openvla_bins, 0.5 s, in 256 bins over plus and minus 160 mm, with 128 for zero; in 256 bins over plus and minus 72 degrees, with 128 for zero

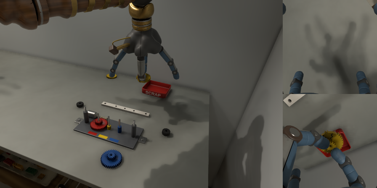R 8 -71 641, 3 74 68, 10 -67 73, 11, tips 0 -15 164, 120 0 175, 0 16 163, -121 0 174. L -708 -151 658, 59 81 5, -19 19 -96, 195, tips 0 110 179, 110 0 179, 0 -110 179, -110 0 179. Base. Camera 374, 6 -86 -50

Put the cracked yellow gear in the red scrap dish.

159 124 190 137 138 128 0 128 129 128 127 128 129 128 127 128 130 128 129 128 128 128 128 128 128 255 128 128 128 128 128 128 128 128 128 128 128 128 128 128 128
